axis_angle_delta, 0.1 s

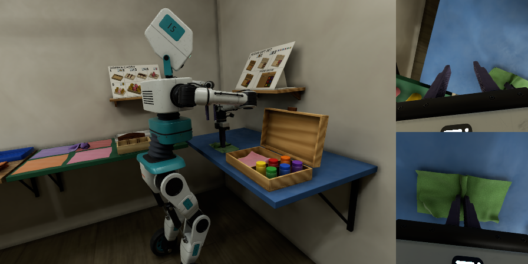R 393 -34 813, 0 0 -100, -20 -98 0, 9. L 487 217 953, 0 0 -100, 36 -93 0, 60. Base. Camera -408 -1080 1234, 49 84 -23, 85 -52 -8

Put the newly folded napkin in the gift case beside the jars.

right position: -0.1 -0.2 -0.4; rotation: -0.80 -0.60 -0.01 0.6; gripper: 0.4
left position: 0.0 0.0 0.0; rotation: 0.48 0.42 0.77 0.1
base: 0.0 0.0 0.0
